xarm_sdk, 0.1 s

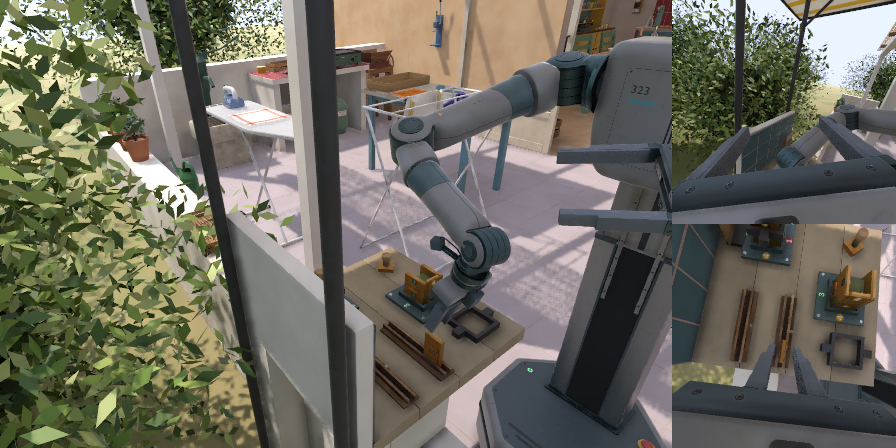R 575 -176 920, -1 -34 -94, -100 2 0, 34. L 566 20 1322, 50 -86 -12, -81 -51 30, 128. Camera 1176 264 1583, -52 -70 -49, -79 61 -4
right.set_servo_cartesian([575.3, -175.7, 919.7, -179.9, -19.7, -91.2])
right.set_gripper_position(223)
left.set_servo_cartesian([566.4, 20.4, 1322.3, 111.6, -70.9, 9.5])
left.set_gripper_position(850)

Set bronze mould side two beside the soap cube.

right.set_servo_cartesian([575.9, -177.6, 900.1, -179.9, -19.6, -91.3])
left.set_servo_cartesian([566.5, 20.6, 1322.2, 111.6, -71.0, 9.5])
